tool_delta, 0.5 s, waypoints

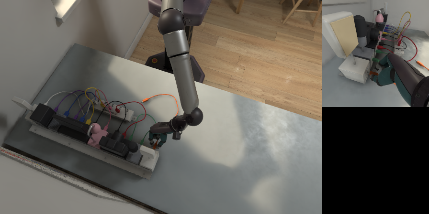R -39 963 267, -21 85 -48, -92 0 40, 1, tips 16 35 125, 16 56 126, 6 45 62, -10 43 56, -22 42 50. Base. Camera 1797, -1 90 43, 100 1 0

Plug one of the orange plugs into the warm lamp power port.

R503500502500500500499t503517494i503484494m500500500r500500500l500500500 B500500500
